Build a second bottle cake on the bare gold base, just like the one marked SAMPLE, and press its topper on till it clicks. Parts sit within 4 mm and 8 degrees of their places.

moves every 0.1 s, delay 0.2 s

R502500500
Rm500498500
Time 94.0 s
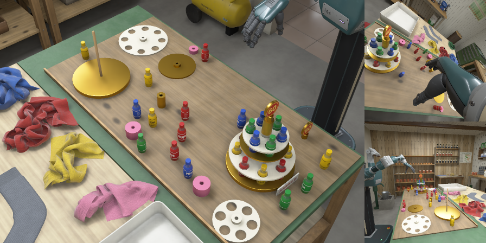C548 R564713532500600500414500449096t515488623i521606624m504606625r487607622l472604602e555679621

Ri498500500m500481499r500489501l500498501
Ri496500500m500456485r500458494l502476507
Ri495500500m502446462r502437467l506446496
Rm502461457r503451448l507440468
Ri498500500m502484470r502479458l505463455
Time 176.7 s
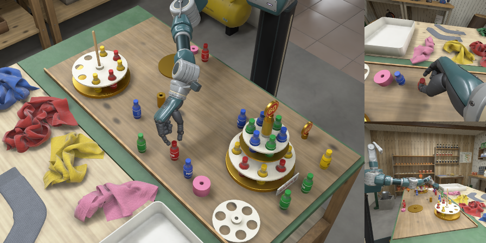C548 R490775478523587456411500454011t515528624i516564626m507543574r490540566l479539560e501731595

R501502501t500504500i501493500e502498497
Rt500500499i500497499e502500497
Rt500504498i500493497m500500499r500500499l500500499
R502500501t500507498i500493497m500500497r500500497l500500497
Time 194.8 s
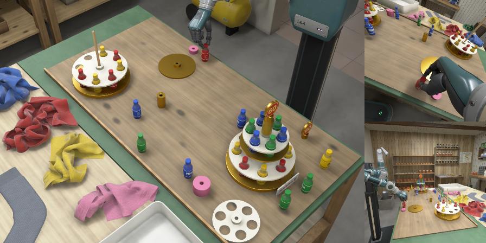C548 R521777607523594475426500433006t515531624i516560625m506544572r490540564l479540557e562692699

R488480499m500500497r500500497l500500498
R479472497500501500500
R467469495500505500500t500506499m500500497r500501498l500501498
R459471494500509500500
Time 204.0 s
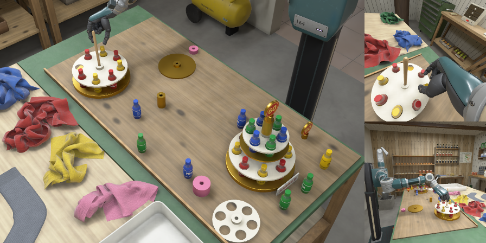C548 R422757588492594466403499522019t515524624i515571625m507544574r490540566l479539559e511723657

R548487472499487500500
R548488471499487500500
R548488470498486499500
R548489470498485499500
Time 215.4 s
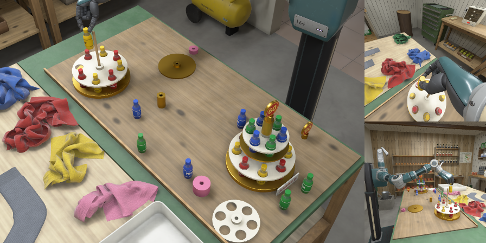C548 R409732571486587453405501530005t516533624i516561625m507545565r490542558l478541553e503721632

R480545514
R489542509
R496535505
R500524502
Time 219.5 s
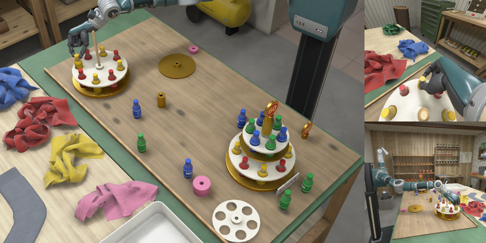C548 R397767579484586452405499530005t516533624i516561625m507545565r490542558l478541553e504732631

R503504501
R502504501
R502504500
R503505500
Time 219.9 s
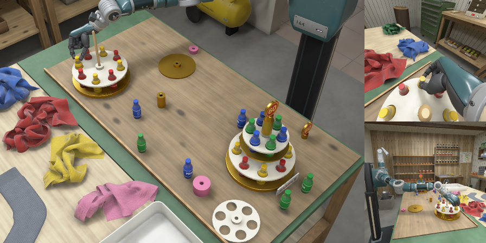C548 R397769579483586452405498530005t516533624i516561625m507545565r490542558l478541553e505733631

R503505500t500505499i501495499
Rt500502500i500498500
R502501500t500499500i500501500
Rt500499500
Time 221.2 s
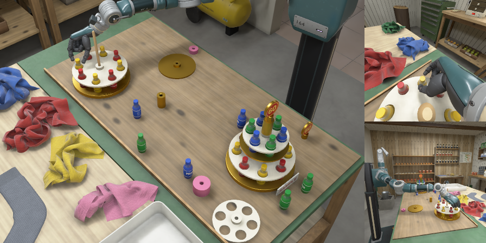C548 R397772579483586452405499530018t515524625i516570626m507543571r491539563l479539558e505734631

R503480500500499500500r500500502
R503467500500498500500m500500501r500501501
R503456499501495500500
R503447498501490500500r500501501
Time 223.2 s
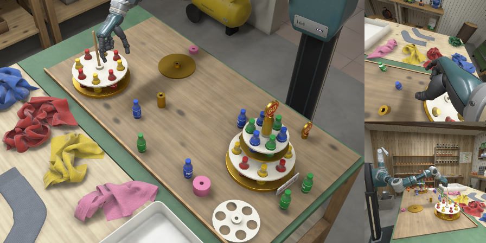C548 R441747548524590465417500444049t515503625i515590625m506543574r490540566l479539559e505730634

R502511499
R502504500
hold
hold
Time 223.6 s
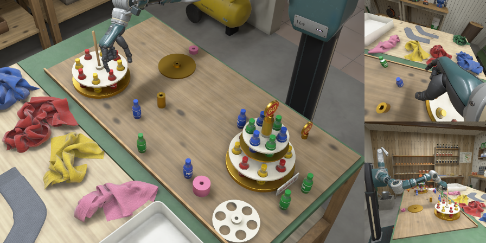C548 R441753547524590465418500443049t515503625i515590625m506543574r490540566l479539559e505732635

hold
hold
R501499500
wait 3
B500500503
B501502512
B502504526
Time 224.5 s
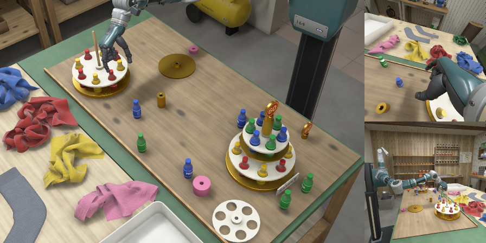C548 R441753547524590465418500443049t515503625i515590625m506543574r490540566l479539559e505732635

B503507541
R502499499501500500500 B504510554
B505512564
R502499500 B505513571
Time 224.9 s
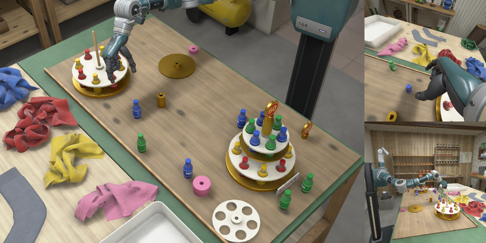C548 R450753525528591468425500434049t515503625i515590625m506543574r490540566l479539559e504732619

B505513575
B505513576
B505513575
B504513570
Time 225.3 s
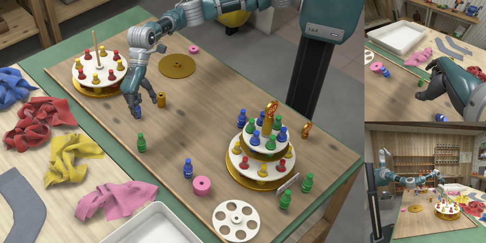C548 R475753483534591475440500420049t515503625i515590625m506543574r490540566l479539559e508732587

B504511562
B504509551
B503507539
B502505525
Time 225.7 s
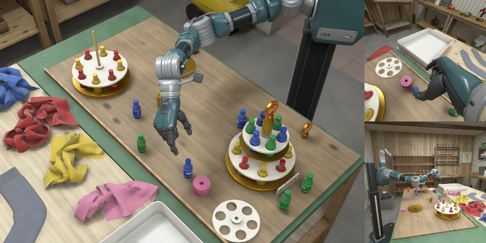C548 R503753453538591482456500410049t515503625i515590625m506543574r490540566l479539559e516732561

hold
hold
hold
hold
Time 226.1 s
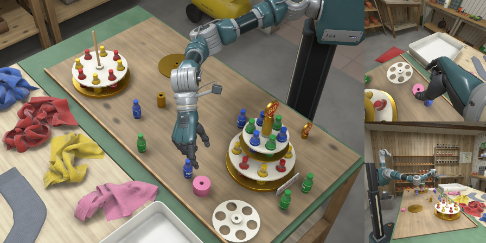C548 R511753446539591484460500408049t515503625i515590625m506543574r490540566l479539559e519732555

hold
hold
hold
hold
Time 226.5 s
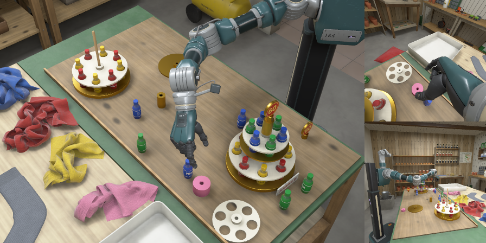C548 R510753447539591483460500408049t515503625i515590625m506543574r490540566l479539559e519732555

R502497501
R502496500
R503501500
R504511499
R504524499
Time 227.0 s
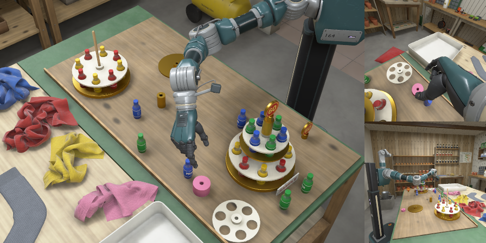C548 R510752446539591483460500408049t515503625i515590625m506543574r490540566l479539559e519732555

R504533498
R504540499
R503541500500499500500
R502537501
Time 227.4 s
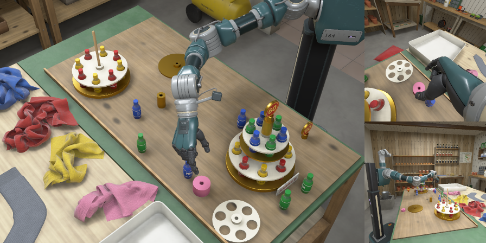C548 R512761445539591483460500408049t515503625i515590625m506543574r490540566l479539559e520735555

R501529501
R501519501
R501511501
hold
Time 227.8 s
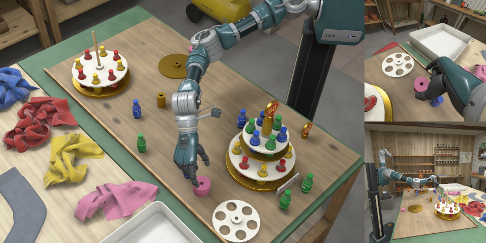C548 R512778445539591484461501408049t515503625i515590625m506543574r490540566l479539559e521740556

hold
hold
hold
hold
R501502500
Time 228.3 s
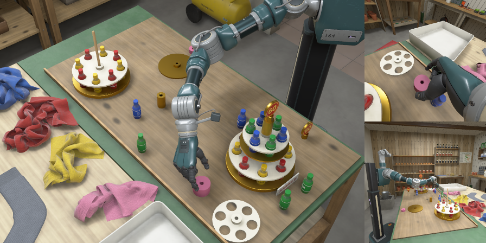C548 R512780445539591484461500408049t515503625i515590625m506543574r490540566l479539559e521741556

R501506500
R502511501
R502512501t500501499i500496500
R501512501t500503499i500493500
R501511501t500504500
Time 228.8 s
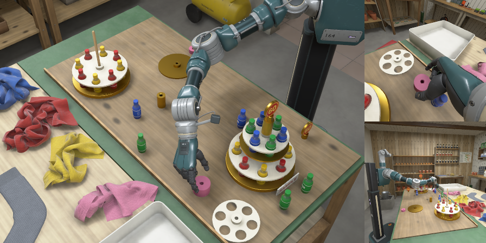C548 R512783445539591484461500408049t515503625i515590625m506543574r490540566l479539559e522742556

R501508501t500506500i500494500
R501505501t500506500i500494500
R501502501i500494500
Rt500505500i500495500
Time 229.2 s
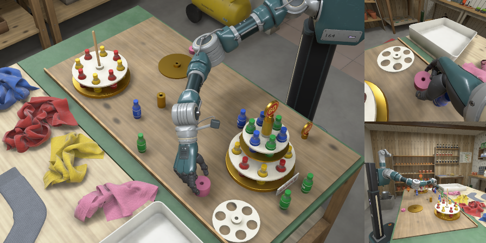C548 R512787445539591484461500408040t515508624i515582625m506543574r490540566l479539559e522744556

Ri500501500
Rt500504500
Ri500496500
Rt501508499i501489499m500500497r500501498l500500498
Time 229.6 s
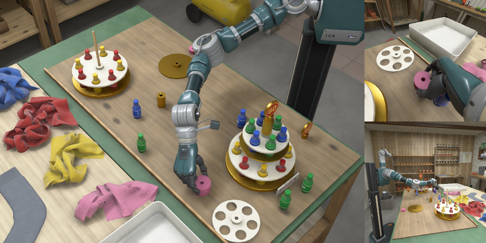C548 R512788445539591484461500408033t515513624i515580625m506543574r490540566l479539559e522744556

R501498501t501513499i501484498r500500497
R501493501t501514499m500500497l501500497
R501486501t501516498i501485498m500500497r500500497
R501473502m500500497r500500497l501501498
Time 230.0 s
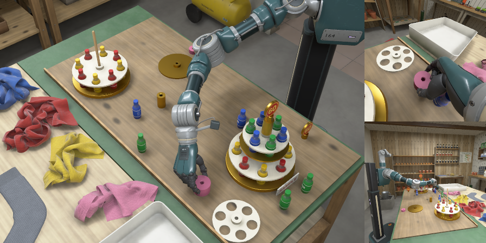C548 R512788445539591484461500408031t515514624i515576625m506543572r491540564l479539558e522744556

R500462504m500500497l500500498
R498452507499503500500m500500497r499500497l500500498
R496447510499506500500
R491448517500509500500m500500497r500501497l500501498
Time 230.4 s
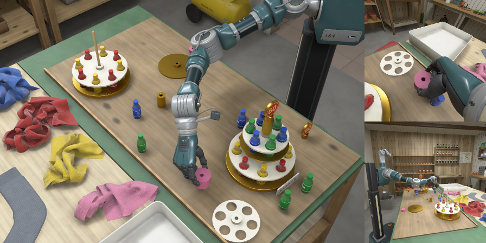C548 R511773446539591483460500408031t515515624i514577625m506543567r490540560l479540555e520738558

R485454525500511500500
R478467535500513500500
R474480542500513500500t500515498m500501498r499501499l500501498
R471490546500514500500
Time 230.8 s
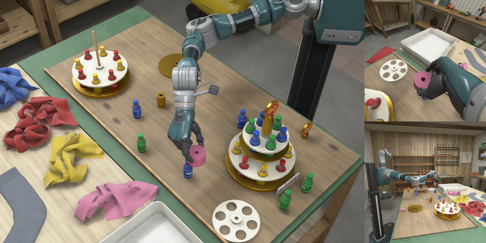C548 R505755456535591477446499416030t515515624i514577625m506544565r490541557l479541553e515729568

R470494546500514500500
R471495547501515500500r500501499
R471494546501515500500
R471491546500516500500
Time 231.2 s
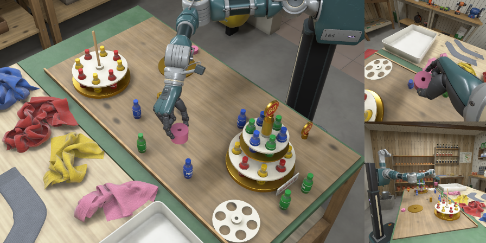C548 R491752474529591470429500429031t514515624i514577625m506545563r490542556l478542551e511716588

R470490546500516500500
R471488546500516500500
R472487546500517500500
R472486546501517500500
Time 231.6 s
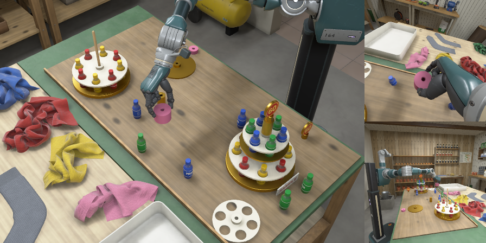C548 R479749490523591464417499445031t514515624i514577625m506545563r490542556l478542551e513703600

R472485545501517500500
R471484544500517500500
R471484544500517500500
R472484544500516500500e510489515
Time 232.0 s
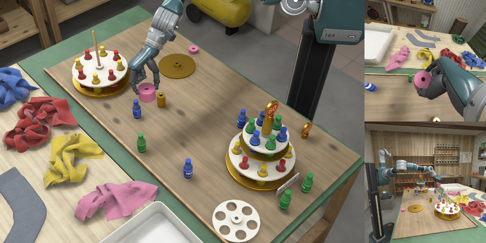C548 R466743509514591460405500467031t514515624i514577625m506545563r490542556l478542551e519690610

R472483544501516500500
R472483544501516500500
R472483544501516500500
R472483543500516501500
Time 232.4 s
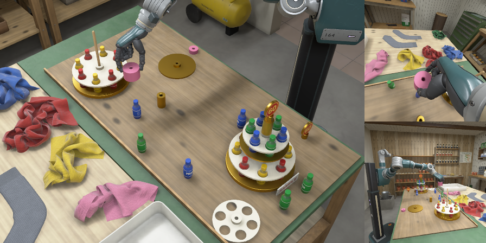C548 R452736529503591458400500493031t514515624i514577625m506545563r490542556l478542551e525682618

R472484543500515501500
R472484544500515500500
R472485544501514500500
R471485543501514500500
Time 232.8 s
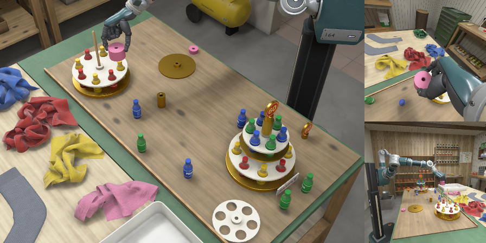C548 R439729548493591458401500516031t514515624i514577625m506545563r490542556l478542551e528678621

R471487543500513500500
R472490542500511500500
R473494541500510501500
R478500534
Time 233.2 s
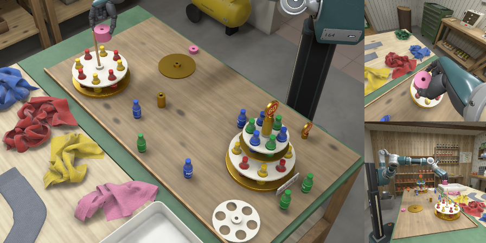C548 R425724566486591460406500533031t514515624i514577625m506545563r490542556l478542551e528679621

R483505526
R490508515
R496508507
R501505501501501500500
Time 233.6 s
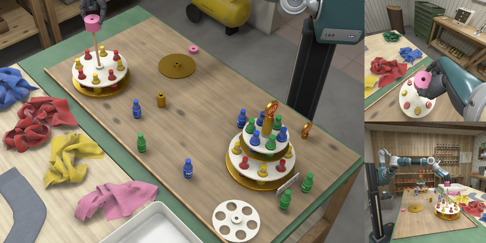C548 R417725577484590461408500538031t514515624i514577625m506545563r490542556l478542551e526682621

hold
hold
hold
hold
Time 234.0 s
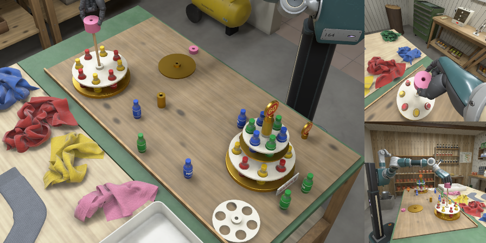C548 R417727578483591461408500539031t514515624i514577625m506545563r490542556l478542551e525683621

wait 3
Rt499515498i502484497r500501500
R502500499
hold
R502499499
hold
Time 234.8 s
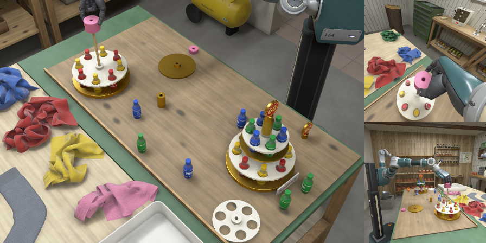C548 R417727578484591461408500539031t513515624i515576625m506545563r490543556l478542551e525683621

hold
R501500499498500500500t502514498
R501501498497500500500
R501503498497500500500
R502504499t501516498i502485498
